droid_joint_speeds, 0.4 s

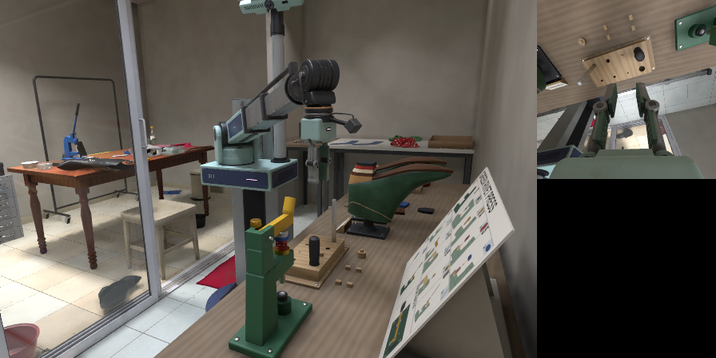R joints -48 104 167 167 0 -104 154, 572 570 246, 0 0 -100, 96 -28 0, 28. Torso joints 597. Base. Camera 1337 843 420, -86 -46 -22, -46 89 -3

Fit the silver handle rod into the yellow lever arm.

[-0.21, -0.08, -0.064, -0.064, 0.01, 0.06, 0.20, 0.71, 0.000, 0.000, 0.000, 0.000]
